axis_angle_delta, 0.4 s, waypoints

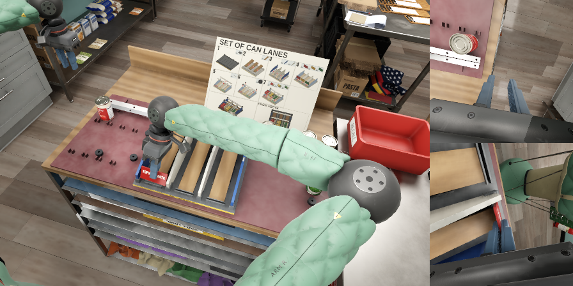R 533 63 68, -38 -2 -92, -90 -22 38, 3. L 687 533 195, 0 0 -100, -23 97 0, 26. Camera 190 -282 756, 60 27 -75, 48 -87 7

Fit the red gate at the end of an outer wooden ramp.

right position: -0.1 0.2 -0.8; rotation: -0.95 -0.25 0.19 3.8; gripper: 0.0
left position: 0.0 0.1 0.0
